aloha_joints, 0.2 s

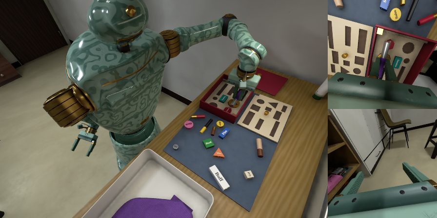R joints -35 -1 -29 40 46 121 149, -132 -323 497, 36 -89 -28, -93 -36 -4, 110. L joints 115 70 -92 122 -123 111 -70, 475 316 827, 1 0 -100, -100 -7 -1, 15. Torso joints 140. Base. Camera 620 -271 1367, -50 45 -74, 74 67 -9
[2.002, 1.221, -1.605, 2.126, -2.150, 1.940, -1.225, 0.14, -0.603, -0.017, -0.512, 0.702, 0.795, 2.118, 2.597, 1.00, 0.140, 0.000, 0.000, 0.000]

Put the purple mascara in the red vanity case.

[2.005, 1.411, -1.621, 2.230, -2.170, 1.954, -1.328, 0.08, -0.603, -0.016, -0.512, 0.702, 0.795, 2.118, 2.597, 1.00, 0.140, 0.000, 0.000, 0.000]
